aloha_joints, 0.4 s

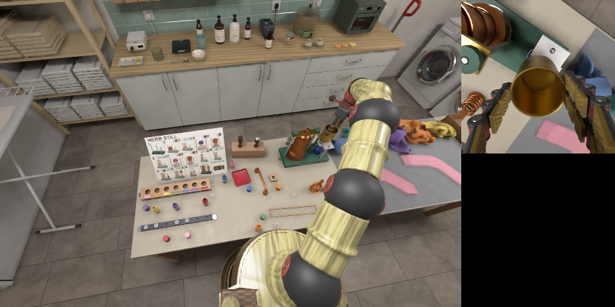R joints 30 54 17 48 0 61 108, 719 -396 1059, -1 0 -100, 67 -74 0, 67. Torso joints 417. Base. Camera 52 183 1895, 53 -2 -85, -3 -100 0
[0.523, 0.948, 0.305, 0.830, -0.003, 1.057, 1.888, 0.51, 0.417, 0.000, 0.000, 0.000]

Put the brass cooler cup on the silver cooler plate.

[0.526, 0.948, 0.309, 0.834, -0.002, 1.049, 1.884, 0.43, 0.417, 0.000, 0.000, 0.000]
